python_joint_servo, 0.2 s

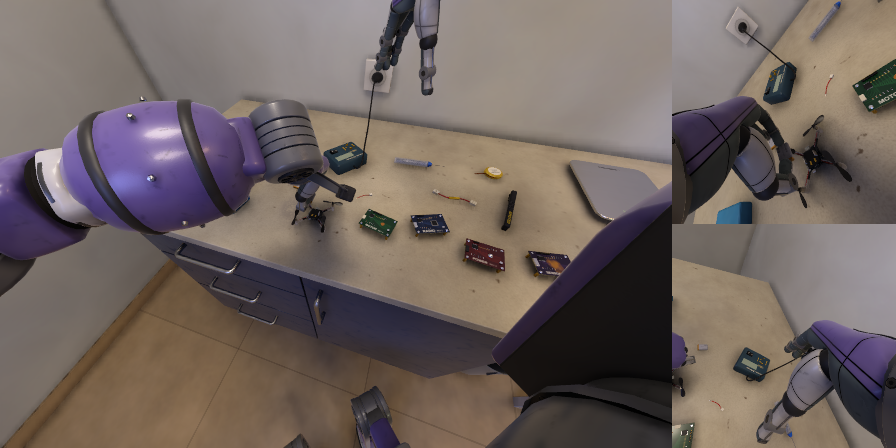R joints 21 116 29 112 98 -63 37, 503 -321 1057, 0 0 -100, 100 0 0, 96, tips 15 -12 123, 21 106 124, 4 106 125, -13 107 122. L joints 119 7 -91 102 47 -77 50, 504 -135 858, 18 18 -97, -72 69 0, 11, tips 17 -29 107, 18 -64 108, 6 -45 63, -10 -43 56. Torso joints 315. Camera 183 -35 1189, 55 -29 -78, -46 -89 0
right.servo_j([0.374, 2.024, 0.504, 1.954, 1.708, -1.092, 0.643])
right.gripper.move(0.096)
right.move_thumb(0.015, -0.012, 0.123)
right.move_index(0.021, 0.106, 0.124)
right.move_middle(0.004, 0.106, 0.125)
right.move_ring(-0.013, 0.107, 0.122)
left.servo_j([2.078, 0.123, -1.582, 1.772, 0.827, -1.340, 0.879])
left.gripper.move(0.011)
left.move_thumb(0.017, -0.029, 0.107)
left.move_index(0.018, -0.064, 0.108)
left.move_middle(0.006, -0.045, 0.063)
left.move_ring(-0.010, -0.043, 0.056)
torso.move(0.315)

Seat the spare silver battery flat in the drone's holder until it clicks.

right.servo_j([0.373, 2.024, 0.505, 1.954, 1.708, -1.092, 0.643])
left.servo_j([2.048, 0.114, -1.603, 1.769, 0.790, -1.332, 0.896])
left.gripper.move(0.000)
left.move_thumb(0.017, -0.034, 0.104)
left.move_index(0.018, -0.057, 0.105)
